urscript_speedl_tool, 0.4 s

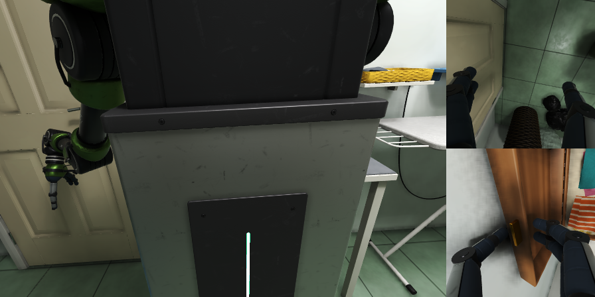R 128 145 1103, -4 82 57, -4 57 -82, 38, tips 0 -28 146, 12 27 147, -12 27 147. L -695 498 753, -11 99 11, 10 12 -99, 126, tips 0 75 145, 12 -74 147, -12 -74 147. Base. Camera 1200, -1 39 92, 100 4 0

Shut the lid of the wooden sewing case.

speedl(in_tool([0.002, 0.018, 0.003, -0.05, 0.01, 0.03]), a=5) # right
rq_move(178) # right
set_thumb([0.000, 0.000, 0.000]) # right
set_index([0.000, 0.000, 0.000]) # right
set_middle([0.000, 0.000, 0.000]) # right
speedl(in_tool([0.000, 0.000, 0.000, 0.00, 0.00, 0.00]), a=5) # left
rq_move(0) # left
set_thumb([0.000, 0.000, 0.000]) # left
set_index([0.000, 0.000, 0.000]) # left
set_middle([0.000, 0.000, 0.000]) # left
set_base([0.000, 0.000, 0.000])
